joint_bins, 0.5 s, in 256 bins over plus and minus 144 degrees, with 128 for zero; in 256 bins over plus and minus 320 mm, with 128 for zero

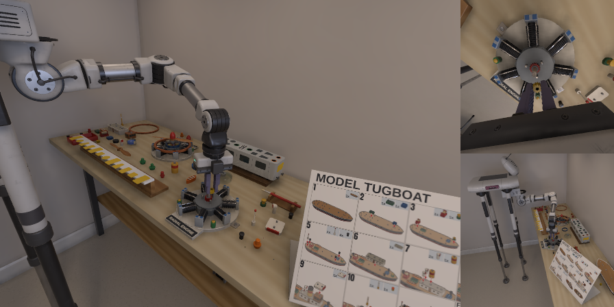R joints 8 96 105 103 86 74 10, 504 -425 101, -1 -1 -100, 87 -50 -1, 15. Torso joints 669. Base. Camera 40 -805 501, 75 52 -41, 60 -80 8

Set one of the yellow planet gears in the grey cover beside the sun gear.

128 127 129 127 129 127 128 21 128 128 128 128
